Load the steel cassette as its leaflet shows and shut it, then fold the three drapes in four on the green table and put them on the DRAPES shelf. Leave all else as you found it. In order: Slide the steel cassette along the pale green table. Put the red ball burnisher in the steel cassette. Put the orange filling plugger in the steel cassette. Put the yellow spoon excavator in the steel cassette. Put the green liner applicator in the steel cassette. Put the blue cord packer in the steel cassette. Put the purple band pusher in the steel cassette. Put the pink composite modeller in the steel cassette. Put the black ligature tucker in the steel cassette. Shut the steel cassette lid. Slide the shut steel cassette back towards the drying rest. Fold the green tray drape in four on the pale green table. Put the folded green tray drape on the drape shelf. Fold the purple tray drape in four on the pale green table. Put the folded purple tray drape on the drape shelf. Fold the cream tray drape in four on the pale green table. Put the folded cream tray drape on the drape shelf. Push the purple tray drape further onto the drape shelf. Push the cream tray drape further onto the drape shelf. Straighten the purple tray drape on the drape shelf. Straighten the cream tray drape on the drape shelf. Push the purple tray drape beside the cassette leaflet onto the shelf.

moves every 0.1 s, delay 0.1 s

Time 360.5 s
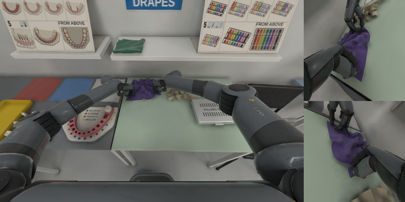C552 R509654394499600501424499565000t517540622i524556624m506556623r487541560e569571308 L458655385499600500428499431012t517467623i525438625m506439624r487460567e405585291 E500552

hold
Rr500501498
Rr500501498
Lt500502500i500496500m500498500
L500500500i500495500
L500497500m500498500
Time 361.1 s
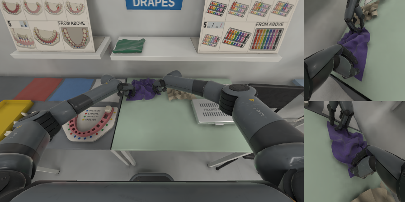C552 R509654394499600501424499565000t517540622i524556624m506556623r486542557e569572308 L458655385499600500428499431012t517467623i525438625m506439624r487460567e405585291 E500552

L499496501t500507500i501492500m500493500
L498497501500501499500t500503500i500499500m500497500
L497499501t500507500i500496500m500493500
L497501501t500509500i501494500m500491500
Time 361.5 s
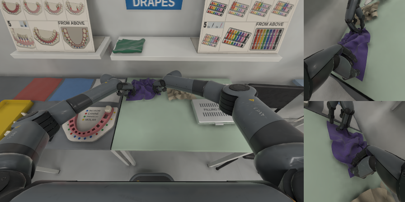C552 R509654394499600501424499565000t517540622i524556624m506556623r486543556e569571308 L458653384500600500427500431024t517473623i526431625m506434624r487460567e404585290 E500552

L498502501m500492500
L499503501
L500504501i500499500
L500504500
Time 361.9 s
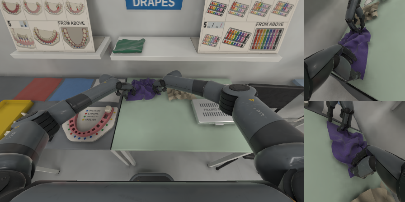C552 R509654394499600501424499565000t517540622i524556624m506556623r486543556e569571308 L457654385500600500427500431039t517481623i526425625m506425625r487460567e404585290 E500552

L500503500
hold
hold
L500502501
L500504501
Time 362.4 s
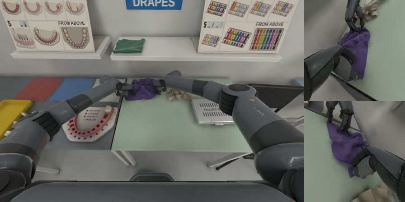C552 R509654394499600501424499565000t517540622i524556624m506556623r486543556e569571308 L457655385500600500427500431040t517481623i526425625m506425624r487460567e405585291 E500552

L500505500
hold
L499506500i500499500m500499501
hold
Lm500498501
Rt501510496
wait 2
R500503501 Li500498501m500497501
L499506500500500500500
